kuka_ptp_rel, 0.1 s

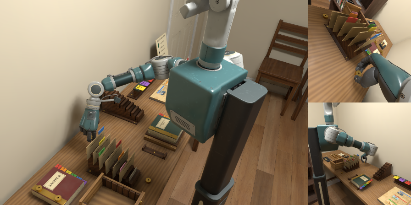R joints 65 2 -93 68 100 -63 -79, 440 192 74, 11 2 -99, -70 71 -7, 13, tips 15 32 124, 23 59 125, 6 61 126, -10 41 57, -22 42 51. Torso joints 793. Base. Camera -325 664 955, 53 -60 -60, -70 -71 9

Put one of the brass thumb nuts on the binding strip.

PTP_REL {A1 1.51, A2 -0.58, A3 -1.15, A4 -0.41, A5 0.16, A6 -1.88, A7 -5.93}
GRIP(0.6)
SET_torso({t1 -0.8})
